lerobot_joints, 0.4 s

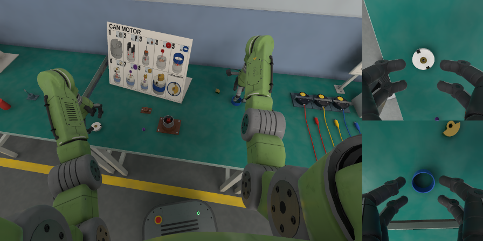R joints 18 21 53 31 132 132 132, 592 -366 64, 0 0 -100, 95 -31 0, 52, tips 18 -34 146, 18 34 147, -18 34 147, -18 -34 147. L joints 15 0 67 43 128 139 -93, 537 319 51, 1 -1 -100, 91 -42 1, 47, tips 19 32 131, 18 -32 130, -18 -32 130, -18 31 131. Torso joints 637. Base. Camera 103 -10 689, 52 -8 -85, -15 -99 0
{"right_j1.pos": 18.3, "right_j2.pos": 21.1, "right_j3.pos": 52.9, "right_j4.pos": 30.7, "right_j5.pos": 131.6, "right_j6.pos": 131.9, "right_j7.pos": 131.6, "right_grip.pos": 41, "right_thumb_x.pos": 18.4, "right_thumb_y.pos": -34.1, "right_thumb_z.pos": 146.4, "right_index_x.pos": 18.4, "right_index_y.pos": 33.9, "right_index_z.pos": 146.8, "right_middle_x.pos": -18.4, "right_middle_y.pos": 33.9, "right_middle_z.pos": 146.8, "right_ring_x.pos": -18.4, "right_ring_y.pos": -34.1, "right_ring_z.pos": 146.8, "left_j1.pos": 15.3, "left_j2.pos": -0.4, "left_j3.pos": 66.6, "left_j4.pos": 42.6, "left_j5.pos": 127.7, "left_j6.pos": 138.5, "left_j7.pos": -92.5, "left_grip.pos": 37, "left_thumb_x.pos": 18.7, "left_thumb_y.pos": 31.6, "left_thumb_z.pos": 130.9, "left_index_x.pos": 18.4, "left_index_y.pos": -31.7, "left_index_z.pos": 130.4, "left_middle_x.pos": -18.4, "left_middle_y.pos": -31.8, "left_middle_z.pos": 130.4, "left_ring_x.pos": -18.4, "left_ring_y.pos": 31.3, "left_ring_z.pos": 130.7, "t1.pos": 637.3, "forward.pos": 0.0, "left.pos": 0.0, "turn_left.pos": 0.0}

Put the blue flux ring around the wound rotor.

{"right_j1.pos": 18.3, "right_j2.pos": 21.0, "right_j3.pos": 52.9, "right_j4.pos": 30.8, "right_j5.pos": 131.8, "right_j6.pos": 131.8, "right_j7.pos": 131.6, "right_grip.pos": 41, "right_thumb_x.pos": 18.4, "right_thumb_y.pos": -34.1, "right_thumb_z.pos": 146.4, "right_index_x.pos": 18.4, "right_index_y.pos": 34.2, "right_index_z.pos": 146.9, "right_middle_x.pos": -18.4, "right_middle_y.pos": 34.2, "right_middle_z.pos": 146.9, "right_ring_x.pos": -18.4, "right_ring_y.pos": -34.4, "right_ring_z.pos": 146.9, "left_j1.pos": 15.2, "left_j2.pos": 0.3, "left_j3.pos": 64.5, "left_j4.pos": 42.7, "left_j5.pos": 128.4, "left_j6.pos": 137.0, "left_j7.pos": -90.9, "left_grip.pos": 37, "left_thumb_x.pos": 17.9, "left_thumb_y.pos": 32.1, "left_thumb_z.pos": 131.1, "left_index_x.pos": 18.4, "left_index_y.pos": -32.1, "left_index_z.pos": 130.3, "left_middle_x.pos": -18.4, "left_middle_y.pos": -31.9, "left_middle_z.pos": 130.3, "left_ring_x.pos": -18.4, "left_ring_y.pos": 31.6, "left_ring_z.pos": 130.8, "t1.pos": 637.3, "forward.pos": 0.0, "left.pos": 0.0, "turn_left.pos": 0.0}
